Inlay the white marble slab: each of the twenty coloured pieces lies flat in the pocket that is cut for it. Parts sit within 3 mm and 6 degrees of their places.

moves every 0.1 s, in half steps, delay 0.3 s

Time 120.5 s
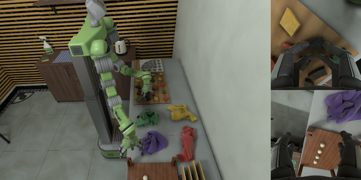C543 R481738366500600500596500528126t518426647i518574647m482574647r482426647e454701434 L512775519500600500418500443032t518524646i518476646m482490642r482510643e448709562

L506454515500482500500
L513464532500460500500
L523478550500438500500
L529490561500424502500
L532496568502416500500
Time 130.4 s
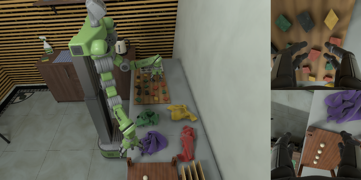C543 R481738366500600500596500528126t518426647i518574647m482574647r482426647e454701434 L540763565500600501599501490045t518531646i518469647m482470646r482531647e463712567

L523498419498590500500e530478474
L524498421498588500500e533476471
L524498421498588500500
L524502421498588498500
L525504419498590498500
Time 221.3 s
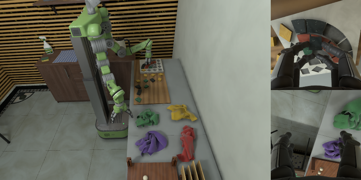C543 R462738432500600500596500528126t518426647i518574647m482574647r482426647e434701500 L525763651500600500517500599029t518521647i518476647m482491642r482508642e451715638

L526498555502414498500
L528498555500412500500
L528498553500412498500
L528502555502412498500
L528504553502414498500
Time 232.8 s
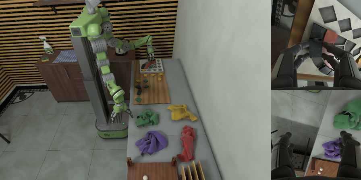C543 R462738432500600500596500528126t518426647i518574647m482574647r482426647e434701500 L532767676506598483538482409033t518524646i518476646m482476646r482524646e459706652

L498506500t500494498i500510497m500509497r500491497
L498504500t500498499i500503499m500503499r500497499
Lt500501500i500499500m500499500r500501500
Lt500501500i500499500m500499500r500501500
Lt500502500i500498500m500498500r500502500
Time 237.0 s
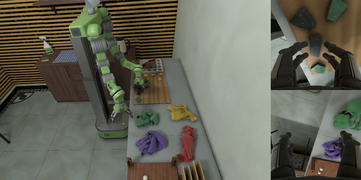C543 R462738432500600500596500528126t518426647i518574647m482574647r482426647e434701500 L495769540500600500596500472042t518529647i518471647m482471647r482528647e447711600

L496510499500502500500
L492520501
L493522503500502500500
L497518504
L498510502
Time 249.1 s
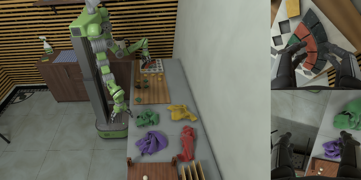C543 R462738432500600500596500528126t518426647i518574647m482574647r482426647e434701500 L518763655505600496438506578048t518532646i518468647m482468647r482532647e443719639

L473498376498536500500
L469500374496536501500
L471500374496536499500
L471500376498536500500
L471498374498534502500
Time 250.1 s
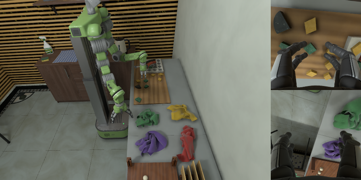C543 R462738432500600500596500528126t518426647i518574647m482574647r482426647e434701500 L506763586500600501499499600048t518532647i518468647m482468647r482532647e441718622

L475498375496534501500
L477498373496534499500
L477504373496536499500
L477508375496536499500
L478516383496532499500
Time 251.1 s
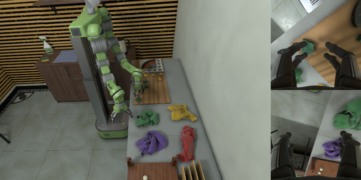C543 R462738432500600500596500528126t518426647i518574647m482574647r482426647e434701500 L493767519500600502560499580048t518532646i518468647m482468647r482532647e452701584

L500498502
hold
L498500502
L498508502
L496518501498502500500
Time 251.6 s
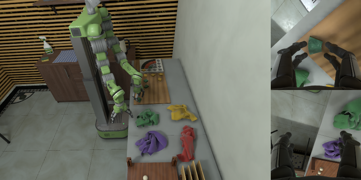C543 R462738432500600500596500528126t518426647i518574647m482574647r482426647e434701500 L493770514500600500563500577048t518532646i518468647m482468647r482532647e453698580

L496520501
L497518504
hold
L497502504
hold
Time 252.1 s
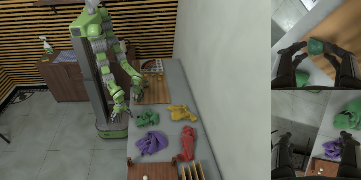C543 R462738432500600500596500528126t518426647i518574647m482574647r482426647e434701500 L492773514500600500564500577048t518532646i518468647m482468647r482532647e453698580

Lt500497500i500503500m500503500r500497500
Lt500495500i500505500m500505500r500495500
Lt500495500i500505500m500505500r500495500
Lt501500500i500506500m500505500r500495500
Lt500498499i500504499m500504499r500496499
Lt500494499i500509498m500508498r500491498
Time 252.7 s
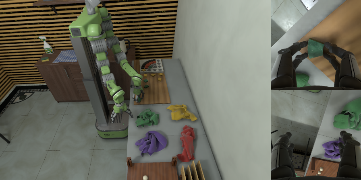C543 R462738432500600500596500528126t518426647i518574647m482574647r482426647e434701500 L492775514500600499564500577043t518530647i518471647m482471647r482530647e453698580

Lt500489497i500514496m500513496r500486496
Lr500486496
Li500514496
hold
hold
L498478502
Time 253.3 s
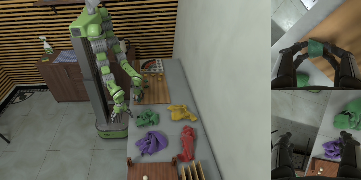C543 R462738432500600500596500528126t518426647i518574647m482574647r482426647e434701500 L492775514500600499564500577039t519528646i518472647m482473646r482527646e453698580

L499460504
L502452512500504500500
L506452529502510500500
L517462559500522500500
L528478591500532500500
L535490615502538500500
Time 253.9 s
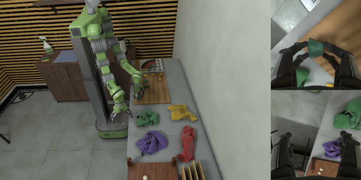C543 R462738432500600500596500528126t518426647i518574647m482574647r482426647e434700500 L493767516500600499566501576039t519528646i518472647m482473646r482527646e452699582

L537496625502542500500
L539500629502546500500
L539502627502546498500
L539500627502544498500
L539500627502544500500e493518556
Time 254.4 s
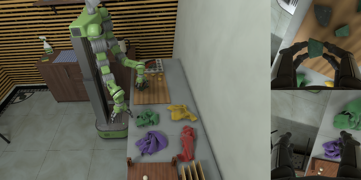C543 R462738432500600500596500528126t518426647i518574647m482574647r482426647e434700500 L501762543500600499586501550039t519527646i518472647m482473646r482527646e450709599

L539500627502546500500e496514550
L539502627504546501500e497508544
L541500630504544499500
L541500630502544498500
L539500629502544500500
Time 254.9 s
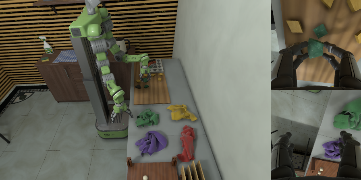C543 R462738432500600500596500528126t518426647i518574647m482574647r482426647e434701500 L512763576500600498599500510039t519527646i518472647m482473646r482527646e447715616

L539500629502546500500
L539500627502546502500
L539502627503544507500
L541502630504544515500
L541504628505544521500
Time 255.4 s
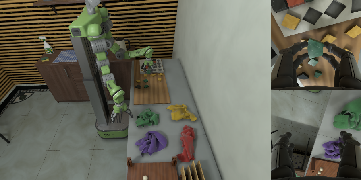C543 R462738432500600500596500528126t518426647i518574647m482574647r482426647e434701500 L523763610499600499595500469039t519527646i518472647m482473646r482527646e449715626

L539504617503542521500
L533506602501536518500
L522506570500524510500
L510506540500514502500
L502502516
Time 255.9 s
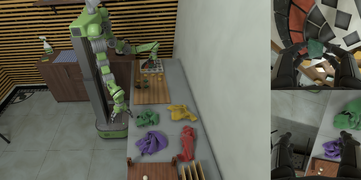C543 R462738432500600500596500528126t518426647i518574647m482574647r482426647e434701500 L534764643484599503575514435039t519527646i518472647m482473646r482527646e465706635

hold
L498498502
hold
hold
hold
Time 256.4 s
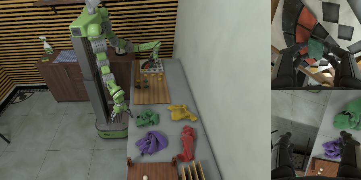C543 R461738432500600500596500528126t518426647i518574647m482574647r482426647e434701500 L536765650481598504568516428039t519527646i518472647m482473646r482527646e471702639

L498500502
L496504499t499491498i501515495m501512497r501487496
L496506499502500502500
L498506502i501514496m501512497r501487497
L500506502
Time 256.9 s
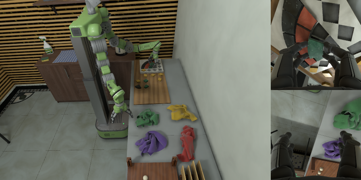C543 R462738432500600500596500528126t518426647i518574647m482574647r482426647e434701500 L536766650481598504568516429039t519528646i518472647m482473646r482527646e471702639

L498508502
L498506502
L498506502
L498504502t500496499i501507499m501506499r501493499
Lt501500500i500501500m500501500r500499500
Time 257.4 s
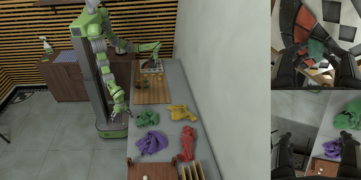C543 R462738432500600500596500528126t518426647i518574647m482574647r482426647e434701500 L536768650480598505568518429039t518528646i518473646m482473646r482528646e471702638

Lt500501500i500499500m500499500r500501500
Lt500501500i500499500m500498500r500501500
Lt499502500i500498500m500498500r500502500
Lt500503500i500498500m500497500r500502500
Li500497500m500497500r500503500
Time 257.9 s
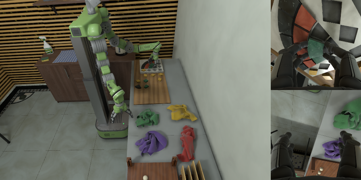C543 R462738432500600500596500528126t518426647i518574647m482574647r482426647e434701500 L536769650480598505568518429043t518529647i518471647m482472647r482529647e472703639

hold
hold
Lm500499500
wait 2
L498490502
L496480499
L495474491499498496500
L491476478498498490500t500497500i500503500m500503500r500497500
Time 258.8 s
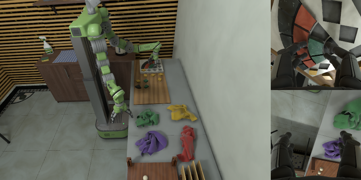C543 R462738432500600500596500528126t518426647i518574647m482574647r482426647e434701500 L536769650480598505568518429049t518532646i518468647m482468646r482532647e471703638

L482480449495498481500i500505499m500504499r500495499
L472488417494498475500t500494499i500510498m500510498r500490498
L467494398495496479500t500499500i500502500m500501500r500498500
L467498388496496487500i500498501r500502501
L467500384497496493500
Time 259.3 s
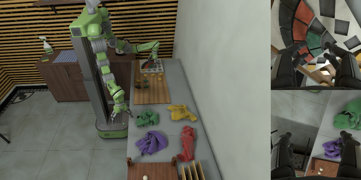C543 R462738432500600500596500528126t518426647i518574647m482574647r482426647e434701500 L534763644488599503570510429044t518530646i518470647m482470646r482530647e464706636

L469502384r500502500
L469500384498496500500
L467500384498496502500
L467500384498496502500
L467500384498496500500
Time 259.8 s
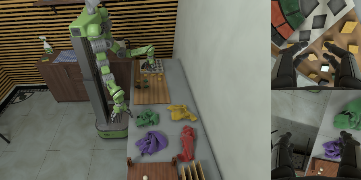C543 R462738432500600500596500528126t518426647i518574647m482574647r482426647e434701500 L526763613500600501573500431042t518529646i518471647m482471646r482529647e451712627

L467504384498496500500
L469510386498496500500
L472516394498496500500
L476522409498496500500
L481524438
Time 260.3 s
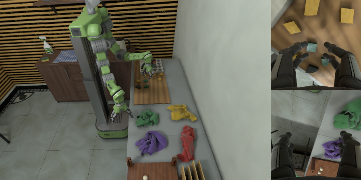C543 R462738432500600500596500528126t518426647i518574647m482574647r482426647e434701500 L518763581500600501575501434042t518529646i518471647m482471646r482529646e450712617

L488520470
L495510491
hold
hold
hold
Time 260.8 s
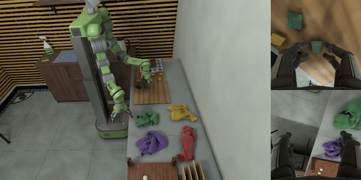C543 R462738432500600500596500528126t518426647i518574647m482574647r482426647e434701500 L512769560500600501577501436042t518529646i518471647m482471646r482529646e452711608

L500510502
L498520502
L498522502
L498518502498498500500
L498510502
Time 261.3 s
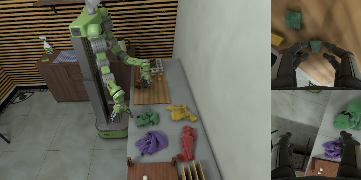C543 R462738432500600500596500528126t518426647i518574647m482574647r482426647e434701500 L513770560500600500577500436042t518529646i518471647m482471646r482529646e452711608

hold
L500498502
Lt500498500i500503500m500502500r500497500
Lt500495500i500505500m500504500r500495500
Li500506500
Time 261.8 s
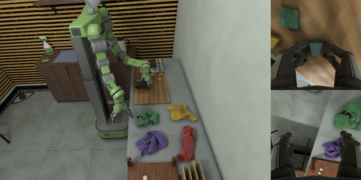C543 R462738432500600500596500528126t518426647i518574647m482574647r482426647e434701500 L512774560500600500578500437042t518529646i518471647m482471646r482529646e452712608

Lt500495500i500506499m500504500r500495500
Lt500501500i500500499m500504500r500495500
Lm500504500r500495500
Lm500504500r500495500
Lm500504500r500495500
Lm500504500r500495500
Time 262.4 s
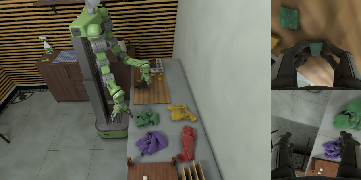C543 R462738432500600500596500528126t518426647i518574647m482574647r482426647e434701500 L513774560500600500578500437036t518526647i518474647m482476646r482522646e452712608

Lm500504500r500495500
Lm500501500r500501500
Lt500496499i500505499m500504499r500495498
Lt500492498i500510498m500509497r500490496
Lt500491498i500512497m500512496r500487495
Lt500492498
Li500512497
Lm500512496
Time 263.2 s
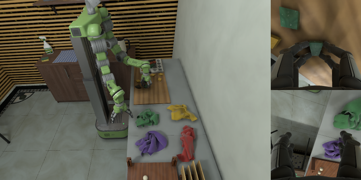C543 R462738432500600500596500528126t518426647i518574647m482574647r482426647e434701500 L513775560500600500578500437034t518525646i518475646m482482646r482516646e452712608

hold
Lr500488495
L498496502
L498480502
L499464504
L500454512500498500500
L506454527500494500500
L519464560500484500500
L530478592500474502500
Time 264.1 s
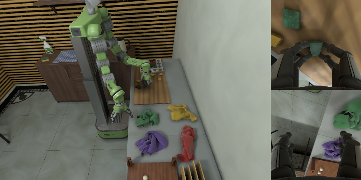C543 R462738432500600500596500528126t518426647i518574647m482574647r482426647e434701500 L513771560500600500578500437033t518525646i518475646m482483646r482515646e452712608

L537490613500470502500
L540496623502466500500
L541500626502464500500
L541500628502464500500
L541500628502466500500
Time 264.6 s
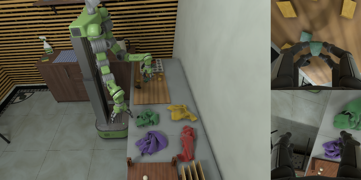C543 R462738432500600500596500528126t518426647i518574647m482574647r482426647e434701500 L519763578500600499587499451033t518525646i518475646m482483646r482515646e452712616

L541500628502466500500
L543500628502464502500
L543500628499464506500
L545500628496464514500
L543502626493466519500
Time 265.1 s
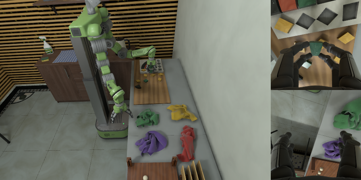C543 R462738432500600500596500528126t518426647i518574647m482574647r482426647e434701500 L531763613499600499598500482033t518525646i518475646m482483646r482515646e456712627

L540506620495468519500
L535508604498472516500
L522506570499482508500
L509504536500490502500
L500502512
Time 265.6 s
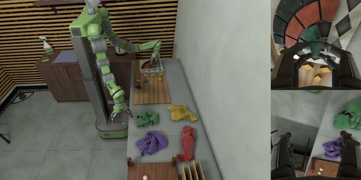C543 R462738432500600500596500528126t518426647i518574647m482574647r482426647e434701500 L542764646486599492598515515033t518525646i518475646m482483646r482515646e474702640

hold
L498498498502500498500
hold
hold
hold
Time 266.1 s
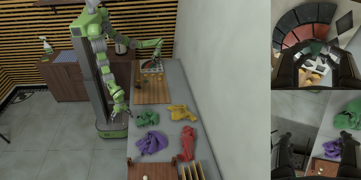C543 R461738432500600500596500528126t518426647i518574647m482574647r482426647e434701500 L545766656483598490595519524033t518525646i518475646m482483646r482515646e481696646

L500502502
L500506502t500492497i500513496r500489496
L498506502
L498506502
L498506502
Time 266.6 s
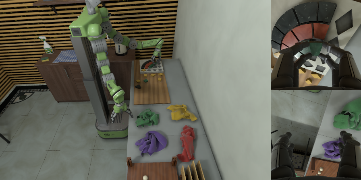C543 R462738432500600500596500528126t518426647i518574647m482574647r482426647e434701500 L546766656483598491595519524033t518525646i518475646m482483646r482515646e481696646

L498506502
L498506502
L498506502t500494499i500509498m500509497r500492498
Lt500498499i500503499m500503499r500497499
L498500500t500501500i500499500m500499500r500501500
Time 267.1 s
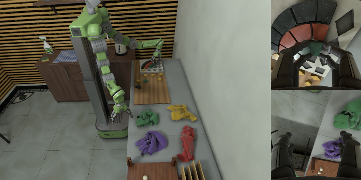C543 R462738432500600500596500528126t518426647i518574647m482574647r482426647e434701500 L546768656483598491595519524033t518525646i518476646m482483646r482515646e481696646

Lt500501500i500499500m500499500
Lt500502500i500498500m500498500r500501500
Lt500502500i500498500m500498500r500502500
Lt500506500i500495500m500493500r500507500
Li500496500m500490500r500512500
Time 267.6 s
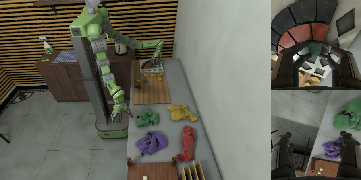C543 R462738432500600500596500528126t518426647i518574647m482574647r482426647e434701500 L546769656483598491595519524036t518526646i518474646m482481646r482517647e482696646

Lt500506500i500498500
Lt500505501r500507500
hold
Lm500499500
Lt500503501
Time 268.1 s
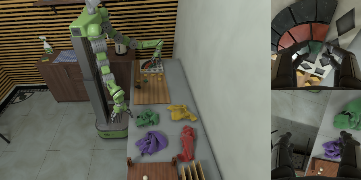C543 R462738432500600500596500528126t518426647i518574647m482574647r482426647e434701500 L546769656483598491595518524046t518531646i518470646m482472646r482527647e482696646

hold
Lt500504501
L498500502
L498492502
L496482499500502500500
L493474493501504496500t500499500
L485474479502510490500t500496499i500502500m500501500r500498500
L471480449507522483500t500494499
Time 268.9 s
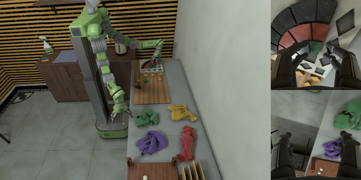C543 R462738432500600500596500528126t518426647i518574647m482574647r482426647e434701500 L546768656483598491595518524050t518535647i518470646m482470646r482530647e481696646

L458488421510536477500t500497499i500500501r500499500
L448494401507544481500t500496499i500505499m500506499r500494499
L448496391504548488500t500498500i500501500m500501500r500499500
L448500389503550496500t500498500i500503499m500503499r500497499
L448502391500550500500t500499501i500498501m500498501r500503501
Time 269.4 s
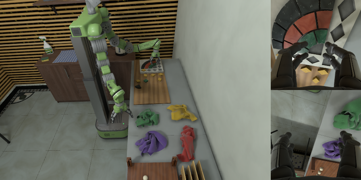C543 R462738432500600500596500528126t518426647i518574647m482574647r482426647e434701500 L541763646495600497599505509045t518531646i518471646m482471646r482529647e467706638

L450502393498548502500
L448502393498548502500r500502500e468512471
L446504392498550502500m500499500r500501500e472512473
L446510392498550502500e476508474
L453518400498544500500e482506475
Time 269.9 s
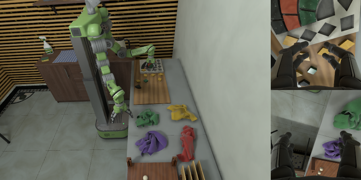C543 R462738432500600500596500528126t518426647i518574647m482574647r482426647e434701500 L528763616500600501593500464041t518529647i518472647m482472647r482528647e452712628

L459524413498538500500e485506479
Re500498498 L470524443498526502500e492508487
L484522471498514502500
L493512491498506500500
L496502499
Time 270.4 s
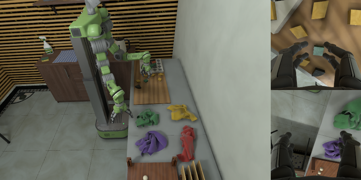C543 R461738432500600500596500528126t518426647i518574647m482574647r482426647e434701500 L515767588500600501570500429041t518528647i518471647m482471647r482529647e445715621

hold
hold
L500510500
L502522500500502500500
L500524500
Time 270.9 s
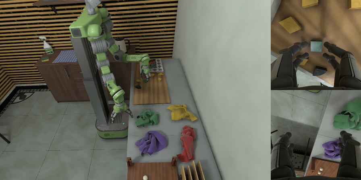C543 R462738432500600500596500528126t518426647i518574647m482574647r482426647e434701500 L513769584500600500565500424041t518528647i518471647m482471647r482529647e445716620

L500518502
L498510502
hold
hold
Lt500497500i500504500m500503500r500497500
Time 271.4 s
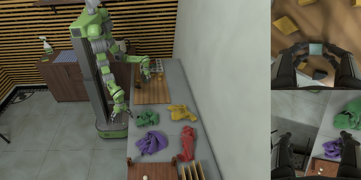C543 R462738432500600500596500528126t518426647i518574647m482574647r482426647e434701500 L513774584500600500564500423041t518528647i518471647m482471647r482529647e445716620

Lt500494500i500506500m500505500r500495500
Li500506500m500505500r500495500
Li500501500m500505500r500495500
Lt500497499i500504499m500503499r500498499
Lt500494498i500509497m500508498r500493498
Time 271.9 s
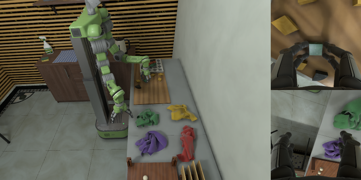C543 R462738432500600500596500528126t518426647i518574647m482574647r482426647e434701500 L513775584500600500564500424036t518526647i518474647m482474647r482526647e445717620

Lt500490497i500515495m500513496r500488496
Lt500489497i500516495m500514496r500486496
hold
hold
Lt500491498i500513497m500511497r500489497
Lt500493497i500511497m500509497r500491497
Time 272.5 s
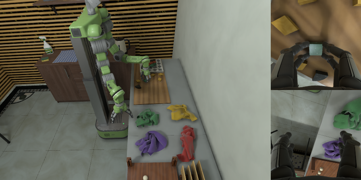C543 R462738432500600500596500528126t518426647i518574647m482574647r482426647e434701500 L513775584500600500564500424032t518524647i518476647m482476647r482524646e445717620

L498484502
L499466504t500493498
L505454507500496500500r500491498
L512452514500492500500
L531460535500482500500
L552474557500470500500
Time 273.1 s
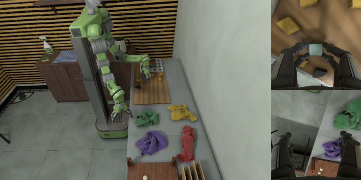C543 R462738432500600500596500528126t518426647i518574647m482574647r482426647e434701500 L513770584500600500565500424033t518524647i518476647m482476646r482524646e445716620

L568488571500462500500
L577496579500458500500
L578498583500454500500t500491497i500513496m500511497r500488496
L580498585500454500500t500490497i500514496m500512497r500487496
L578500583500454498500t500489497i500515496m500513496
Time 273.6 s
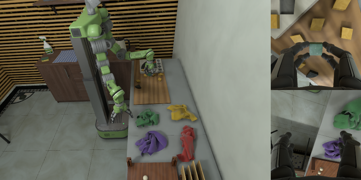C543 R462738432500600500596500528126t518426647i518574647m482574647r482426647e434701500 L526763597500600500581500442033t518524647i518476647m482476646r482524646e452713622

L578502583502456498500
L573508578502458498500
L566510569500462498500t500490497
L545512549500472498500
L524510528500484498500
